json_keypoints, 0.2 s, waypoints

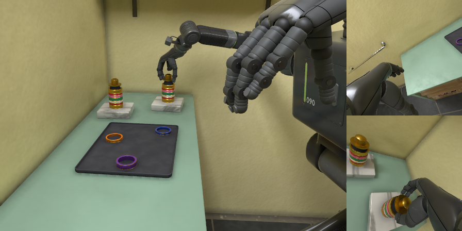R 425 -561 915, -1 0 -100, 64 -77 0, 51, tips 14 13 124, 24 80 125, 6 79 126, -10 42 56, -22 42 51. L 395 301 1092, 0 0 -100, -100 0 0, 96, tips 15 12 123, 21 -106 124, 4 -106 125, -13 -107 122, -28 -104 102. Base. Camera 562 578 1179, -13 -92 -36, -99 14 2
{"right": {"points": [426.5, -560.9, 1034.7, 402.9, -533.8, 914.8, 447.9, -588.3, 914.5], "thumb": [14.0, 13.5, 124.3], "index": [23.6, 79.6, 125.5], "middle": [6.1, 78.8, 125.5], "ring": [-10.4, 42.1, 56.2], "little": [-22.1, 41.9, 50.7]}, "left": {"points": [395.5, 301.1, 1212.4, 337.3, 300.9, 1092.5, 453.3, 301.0, 1092.3], "thumb": [15.1, 12.0, 123.1], "index": [21.1, -105.6, 124.2], "middle": [4.0, -106.2, 125.3], "ring": [-12.6, -106.9, 121.5], "little": [-28.1, -104.4, 102.2]}, "base": [0.0, 0.0, 0.000]}

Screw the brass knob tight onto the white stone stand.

{"right": {"points": [425.3, -561.2, 1035.8, 390.2, -546.7, 915.8, 459.4, -576.7, 915.7], "thumb": [13.5, 10.6, 124.3], "index": [23.6, 80.9, 125.4], "middle": [6.1, 81.7, 125.5], "ring": [-10.6, 42.3, 56.0], "little": [-21.7, 41.8, 50.5]}, "left": {"points": [394.6, 300.8, 1212.8, 336.5, 300.7, 1092.8, 452.5, 300.8, 1092.7]}, "base": [-0.1, 0.0, 0.000]}
